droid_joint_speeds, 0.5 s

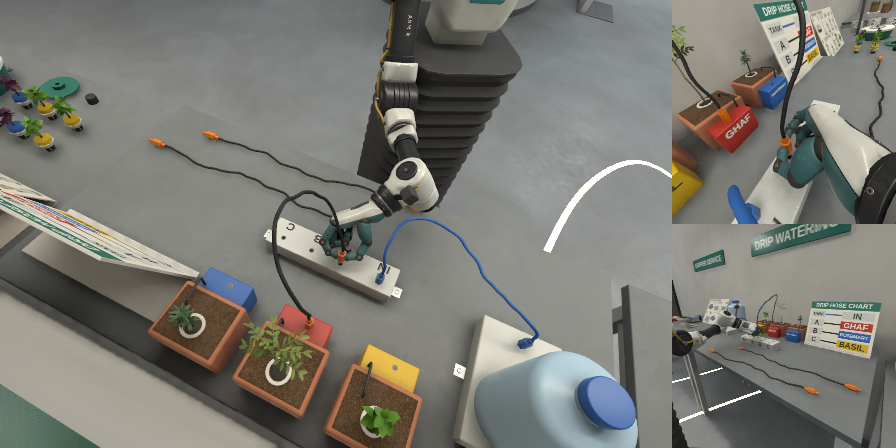R joints 22 1 72 -54 -69 131, 577 -373 69, 68 -23 -69, -28 -96 5, 4, tips 18 33 106, 19 59 107, 7 45 63, -10 43 55, -22 42 50. Torso joints 365. Base. Camera 879 -469 681, -54 13 -83, 10 99 9

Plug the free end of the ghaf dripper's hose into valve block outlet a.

[0.00, 0.00, -0.08, -0.03, 0.05, 0.08, 1.00, 0.000, 0.000, 0.000, 0.000, 0.000, 0.000, 0.000, 0.000, 0.000, 0.000, 0.000, 0.000, 0.000, 0.000, 0.000, 0.000, 0.000, 0.000, 0.000]
